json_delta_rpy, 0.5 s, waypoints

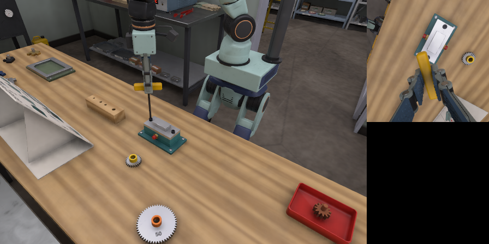R 502 -56 201, 0 0 -100, 72 69 0, 17. Base. Camera 964 439 596, -62 -47 -63, -62 78 3

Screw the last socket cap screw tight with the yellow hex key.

{"arm": {"position": {"x": 0.9, "y": 1.0, "z": -5.3}, "rotation": {"roll": 0.5, "pitch": -0.3, "yaw": -38.2}, "grip": 0.00}, "base": {"forward": -0.1, "left": 0.1, "turn_left": 0.0}}
